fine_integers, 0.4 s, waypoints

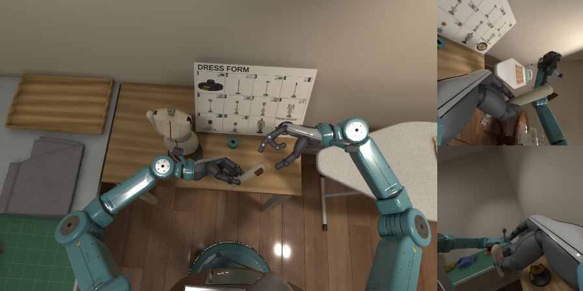R 441 -51 381, -69 65 -31, 58 76 31, 29, tips 15 16 124, 15 78 126, 6 43 74. L 395 24 302, -49 -82 29, -62 56 55, 6, tips 16 -31 124, 16 -60 125, 6 -45 63. Base. Camera 217 65 1095, 33 3 -95, 7 -100 -1
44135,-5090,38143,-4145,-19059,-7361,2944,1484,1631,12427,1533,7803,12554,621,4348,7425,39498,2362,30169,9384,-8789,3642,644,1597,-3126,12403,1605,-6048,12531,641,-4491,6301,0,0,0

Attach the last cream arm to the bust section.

41886,-3036,37191,-4341,-19021,-7419,2064,1485,2440,12428,1534,6961,12556,598,4386,7398,39508,2362,30177,9396,-8803,3635,0,1763,-4851,11842,1882,-4287,11878,638,-4501,6304,0,0,0
